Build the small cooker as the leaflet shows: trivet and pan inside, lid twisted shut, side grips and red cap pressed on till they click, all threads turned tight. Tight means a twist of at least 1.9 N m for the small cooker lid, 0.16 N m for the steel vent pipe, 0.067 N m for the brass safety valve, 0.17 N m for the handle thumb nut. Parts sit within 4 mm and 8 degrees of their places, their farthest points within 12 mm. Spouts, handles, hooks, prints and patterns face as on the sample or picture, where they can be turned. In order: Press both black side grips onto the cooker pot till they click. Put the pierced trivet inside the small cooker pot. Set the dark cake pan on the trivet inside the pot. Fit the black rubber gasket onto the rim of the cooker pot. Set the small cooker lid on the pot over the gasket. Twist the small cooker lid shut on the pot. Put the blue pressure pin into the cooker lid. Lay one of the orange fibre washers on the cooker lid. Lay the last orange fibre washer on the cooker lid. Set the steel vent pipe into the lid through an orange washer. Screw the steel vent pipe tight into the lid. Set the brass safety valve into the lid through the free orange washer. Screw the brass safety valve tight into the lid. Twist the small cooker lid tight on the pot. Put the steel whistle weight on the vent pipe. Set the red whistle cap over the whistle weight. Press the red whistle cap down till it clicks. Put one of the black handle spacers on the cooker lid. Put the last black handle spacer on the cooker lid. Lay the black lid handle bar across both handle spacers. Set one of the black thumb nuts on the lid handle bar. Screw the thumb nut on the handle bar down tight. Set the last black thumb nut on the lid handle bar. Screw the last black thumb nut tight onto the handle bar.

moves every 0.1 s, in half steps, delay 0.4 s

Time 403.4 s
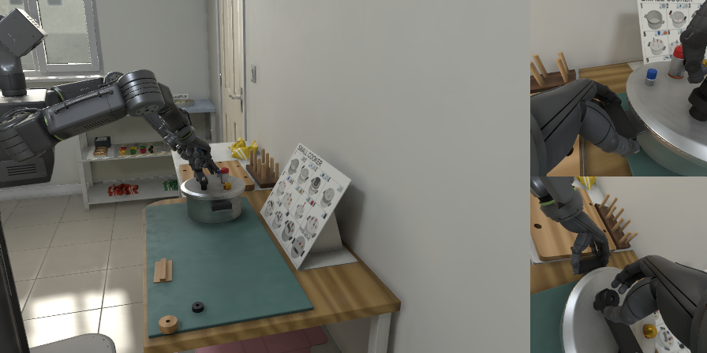C519 R437612599499600498548502588039t512513605i520564606m505565605r492533553l482534547e417539510 L441632621517577438404500473060t513497604i517424606m504424605r489424602l477423591e353554655

R495508495503360503500t500506500i500495500m500497500l501499503
R499510498503356503500t500505500i500494500m500495500e491572603 Lm500502500
R500508498505372503500t500505500i500494500e483530617
R498502500503414503500t500504500i500494500m500495500
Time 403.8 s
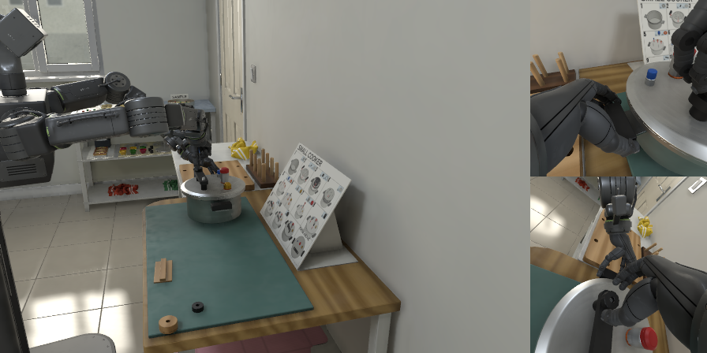C519 R437612599501600498478502597036t513515605i520563606m505563605r492533555l482534548e421556506 L441632621517577438404500473060t512497604i518424605m503424605r489424602l477423591e353554655

R498498500t500504500i500494500m500495500 Li500503500m501502500
Rt500505500i500493500 Lt500495500
Rt500500499i500499499m500495500
Rt500504499i500496499m500499500
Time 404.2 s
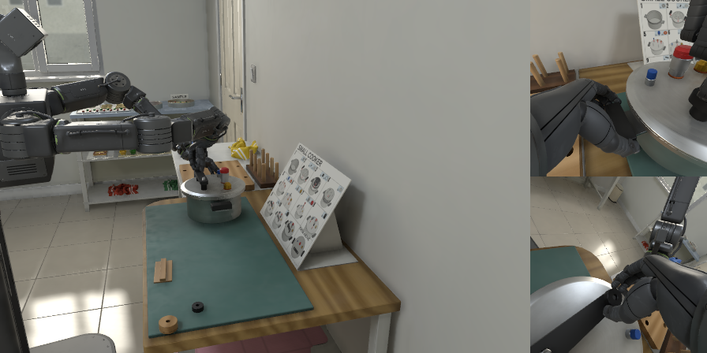C519 R437614599499600500425499566025t513520605i520557606m505559605r492533555l482533550e420564522 L441633621517577438404500474060t513498604i518425605m503424605r489424602l477423591e353554655

R499500498500502498500t501515496i499490497m500494498r500501499l500500499
R499500498500526498500t502525492i498485495m500490495r500500497l500500498
R497498497500558498500t503529489i497484494m499487494
R495498497500584500500r500500498l501500498e514478421
